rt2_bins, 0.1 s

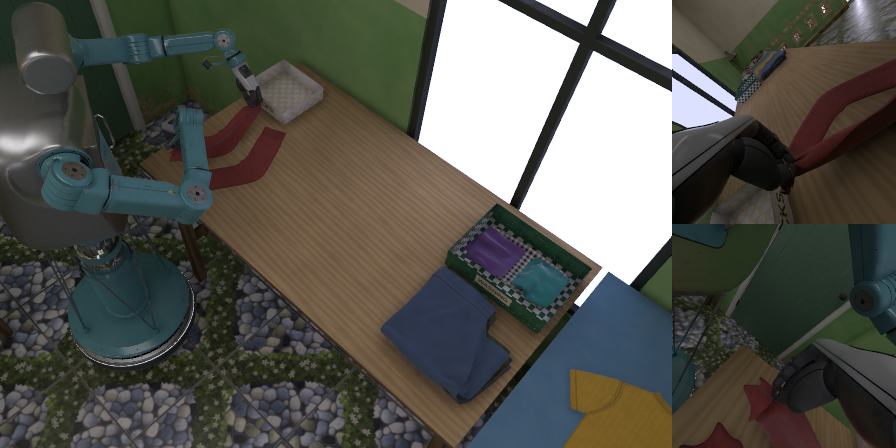R 326 119 107, 0 3 -100, -36 93 3, 0, tips 16 43 123, 21 56 125, 4 55 124. L 601 234 106, 2 -3 -100, -46 89 -4, 0, tips 16 -43 122, 20 -56 125, 4 -54 124. Base. Camera 304 -1265 1538, 22 53 -82, 94 -35 3

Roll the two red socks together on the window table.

0 130 122 135 128 128 128 255 128 128 128 128 128 128 128 128 128 131 122 136 128 128 127 255 128 128 128 128 128 128 128 128 128 128 128 128
